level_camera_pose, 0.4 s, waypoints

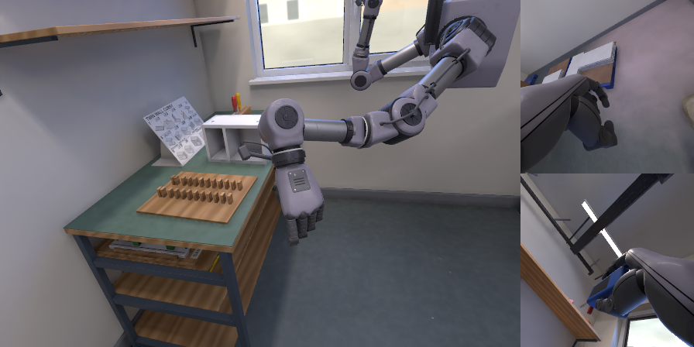R 318 -150 1476, -89 -17 42, 6 -96 -27, 36, tips 15 22 124, 23 73 126, 5 73 125, -13 73 122, -33 69 109. L 22 380 450, -3 99 13, -21 -14 97, 14, tips 15 -26 108, 23 -66 109, 5 -44 74, -11 -40 66, -27 -37 59. Base. Camera 1417, -5 47 88, 99 11 0
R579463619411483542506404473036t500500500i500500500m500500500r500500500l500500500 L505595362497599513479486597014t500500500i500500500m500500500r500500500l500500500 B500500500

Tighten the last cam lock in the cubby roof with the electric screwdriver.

R579462619411483542506404473021t503539485i499478494m500491498r500493498l500501500 L506595363497599513479486597013r500500499l500500499 B508527602
